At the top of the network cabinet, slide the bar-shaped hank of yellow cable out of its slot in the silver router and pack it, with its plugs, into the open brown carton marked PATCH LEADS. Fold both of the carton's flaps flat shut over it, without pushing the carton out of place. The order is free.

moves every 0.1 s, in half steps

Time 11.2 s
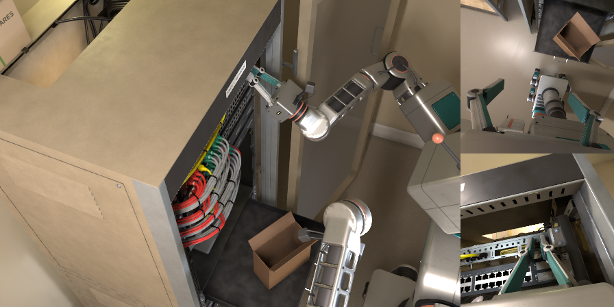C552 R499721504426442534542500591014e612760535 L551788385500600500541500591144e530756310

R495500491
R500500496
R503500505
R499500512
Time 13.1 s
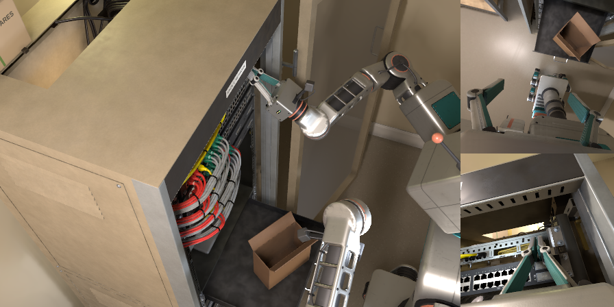C552 R498721505425443534541500591002e613760536 L551788385500600500541500591144e530756310

R520500490
R523500488
R527500486
R530500484
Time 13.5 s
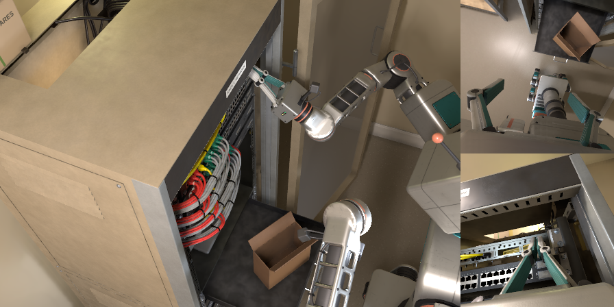C552 R502721503425443534541500591002e614760537 L551788385500600500541500591144e530756310

R532500483e508494503
R533500481
R534498478
R535498477
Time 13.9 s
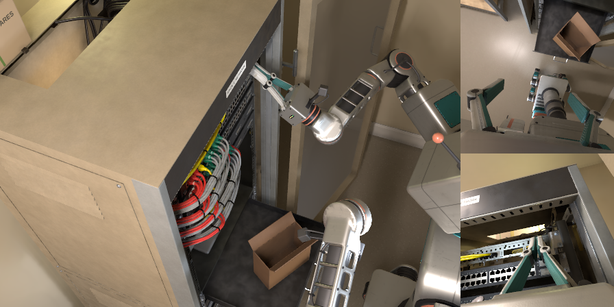C552 R507721500425443534541500591002e615759538 L551788385500600500541500591144e530756310

R535500477
R534500478500500500530
R526500484
hold
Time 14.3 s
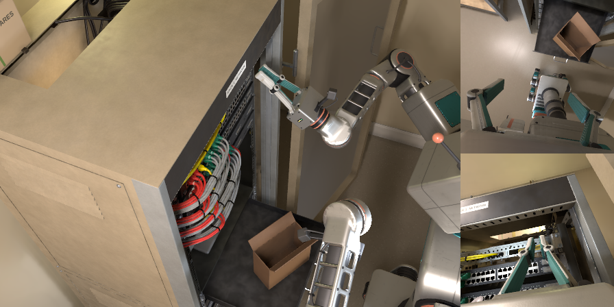C552 R512721496425443534541500591025e616760538 L551788385500600500541500591144e530756310

hold
hold
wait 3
R499500498509510491500
R498500496517520480500
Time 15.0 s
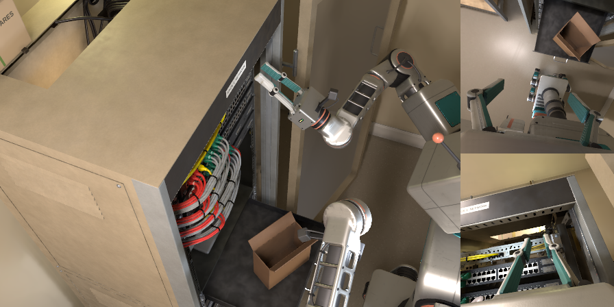C552 R512721496425443534542499591032e616760538 L551788385500600500541500591144e530756310

R500498496524526472500e511458483
R500498496526528467500
R500500496527528466500
R501502497526528464500
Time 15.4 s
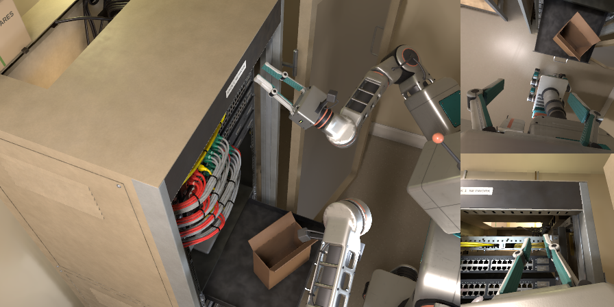C552 R512721495421451538553479582032e618753535 L551788385500600500541500591144e530756310

R501500497529526465500
R500498496528524463500
R500498496528522463500e519450472
R500500496528522463500
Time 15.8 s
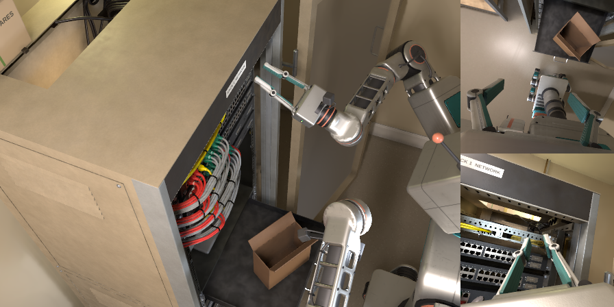C552 R512720495418461543557456569032e620746532 L551788385500600500541500591144e530756310

R501500497528520463500
R501500497530520462500
R501500497529518460500
R500498496529516460500
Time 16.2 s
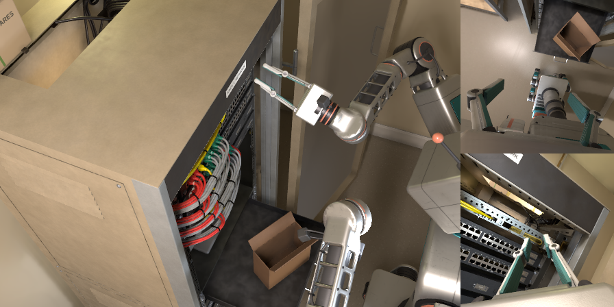C552 R512721494416472547552434554032e623739527 L551788385500600500541500591144e530756310

R500498496529514460500
R502500495531514459500
R501500497531512459500
R500500496531512459500
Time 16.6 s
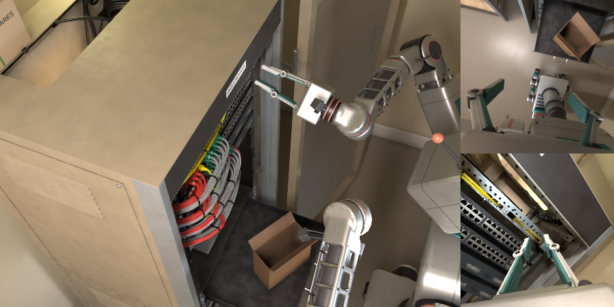C552 R512720494415483550539416538032e625733523 L551788385500600500541500591144e530756310

R501500497531510459500
R502498495531508459500
R502500495531508459500
R503498496529506460500
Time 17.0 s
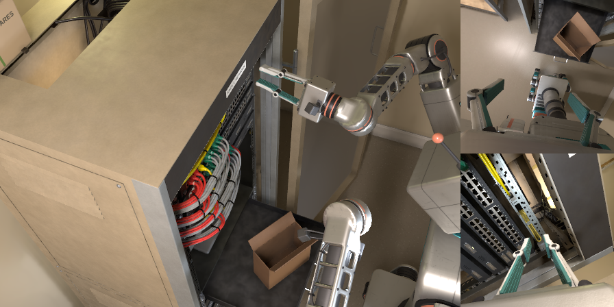C552 R513720493415494553520404521032e627729519 L551788385500600500541500591144e530756310

R501500497521504471500
hold
hold
hold
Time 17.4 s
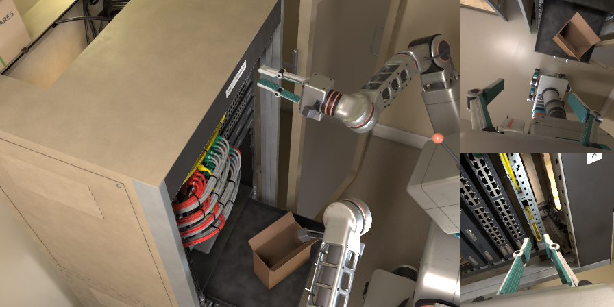C552 R513720493416500554507401512032e627728517 L551788385500600500541500591144e530756310

hold
R484500522e499506507
R467500544e492514515
R453502562
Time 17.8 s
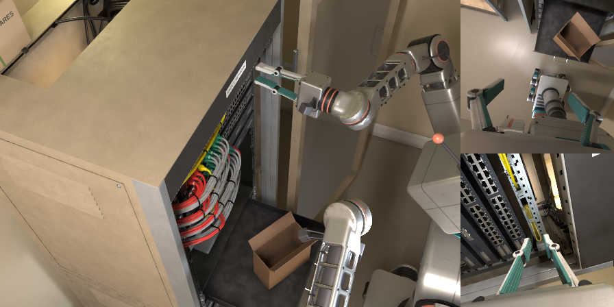C552 R511720495416500554507401512032e627729518 L551788385500600500541500591144e530756310

R451500561
R458502549
R464500534
R468500525
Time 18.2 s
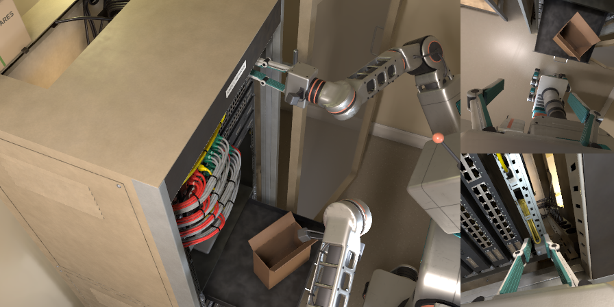C552 R503720504416500554507401512032e624732521 L551788385500600500541500591144e530756310

R472500519
R480500513
hold
R493500504500500500469
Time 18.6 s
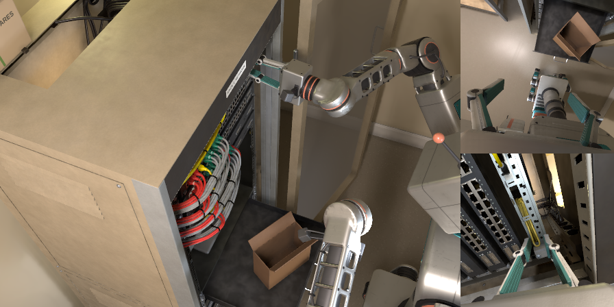C552 R500720506416500554507401512032e622734521 L551788385500600500541500591144e530756310

R496502502
hold
hold
hold
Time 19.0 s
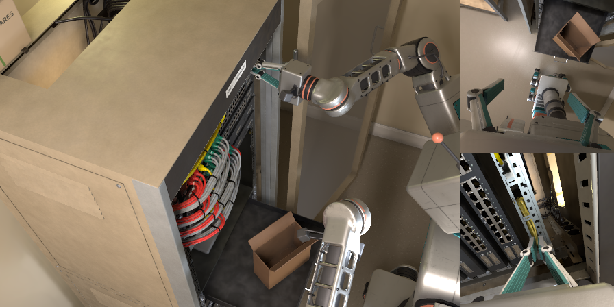C552 R500721507416501554507401512005e622734521 L551788385500600500541500591144e530756310

hold
hold
hold
R511500494
